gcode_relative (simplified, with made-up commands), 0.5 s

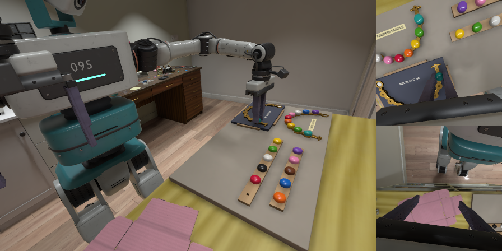R 303 -141 1053, 0 0 -100, 0 100 0, 128. L 364 524 871, 0 1 -100, -4 -100 -1, 23. Base. Camera 666 -126 1221, -67 58 -47, 69 71 -10

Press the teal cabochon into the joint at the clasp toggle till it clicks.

T2 G91 G1 X-0.4 Y0.3 Z-5.0 A0.0 B-0.1 C0.2 S0.3
